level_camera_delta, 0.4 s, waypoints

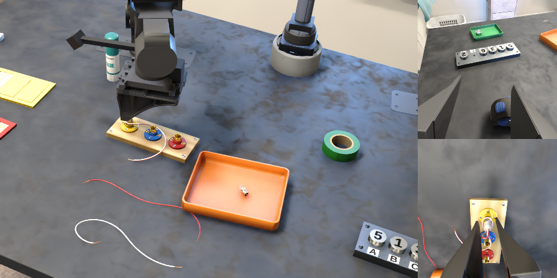R -98 658 818, -1 100 0, 17 1 99, 25. L 470 600 686, -57 42 -71, -71 19 68, 75. Camera 705, 4 66 75, 100 -6 0

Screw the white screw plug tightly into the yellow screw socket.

R502499497500426500494 L500500500
